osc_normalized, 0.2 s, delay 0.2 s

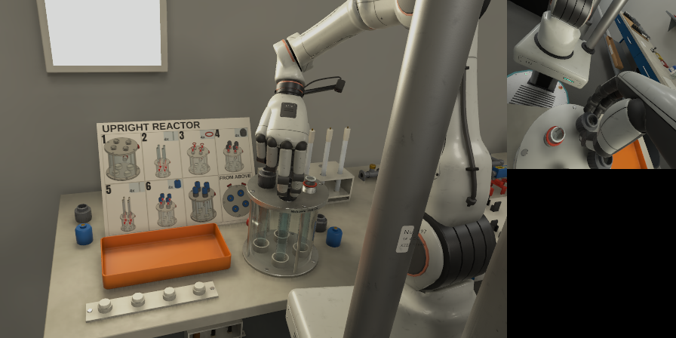R 398 146 225, 0 0 -100, -96 27 0, 36, tips 20 38 176, 34 95 178, 8 95 177, -14 60 79, -31 60 73. Base. Camera -405 374 642, 89 -16 -42, -15 -99 7

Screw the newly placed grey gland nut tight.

[-0.004, -0.006, 0.053, -0.001, 0.003, 0.166, 0.38, 0.000, 0.000, 0.000, 0.000, 0.000, 0.000, 0.000, 0.007, 0.000, 0.000, -0.004, 0.008, -0.001, -0.003, 0.006, 0.000, 0.000, 0.000]
